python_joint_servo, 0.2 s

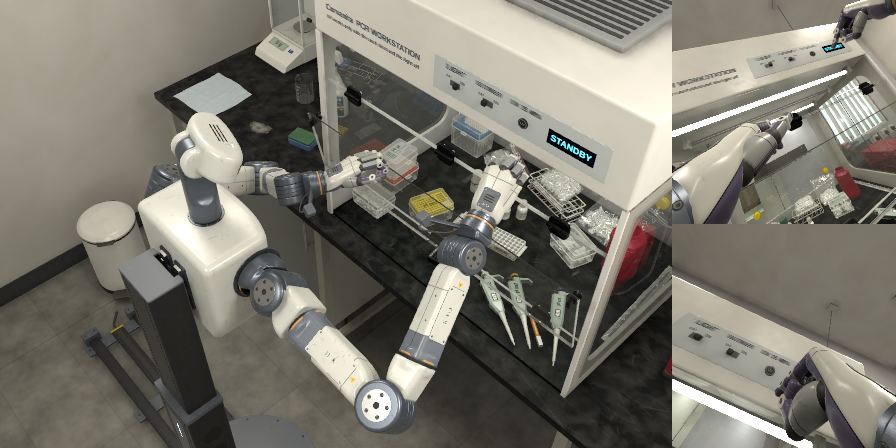R joints -46 83 80 112 63 -8 38, 517 -433 1600, 94 28 -18, 20 -3 98, 0, tips 21 44 80, 18 48 125, 6 43 74, -10 40 66, -22 38 59. L joints 58 10 -64 133 -11 -82 63, 465 -113 1357, 68 -48 -55, -54 17 -82, 0, tips 65 -96 80, 23 -81 105, 4 -84 111, -13 -78 106, -31 -68 91. Torso joints 870. Camera -440 -1078 2587, 43 55 -72, 76 -65 -4
right.servo_j([-0.800, 1.456, 1.396, 1.956, 1.104, -0.144, 0.672])
right.gripper.move(0.000)
right.move_thumb(0.021, 0.044, 0.080)
right.move_index(0.018, 0.048, 0.125)
right.move_middle(0.006, 0.043, 0.074)
right.move_ring(-0.010, 0.040, 0.066)
right.move_little(-0.022, 0.038, 0.059)
left.servo_j([1.004, 0.171, -1.109, 2.317, -0.195, -1.425, 1.104])
left.gripper.move(0.000)
left.move_thumb(0.065, -0.096, 0.080)
left.move_index(0.023, -0.081, 0.105)
left.move_middle(0.004, -0.084, 0.111)
left.move_ring(-0.013, -0.078, 0.106)
left.move_little(-0.031, -0.068, 0.091)
torso.move(0.870)

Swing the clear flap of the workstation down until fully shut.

right.servo_j([-0.712, 1.559, 1.452, 1.956, 0.978, -0.430, 0.748])
right.move_thumb(0.021, 0.045, 0.080)
right.move_index(0.017, 0.048, 0.124)
left.servo_j([1.085, 0.150, -1.113, 2.254, -0.159, -1.461, 1.053])
torso.move(0.868)
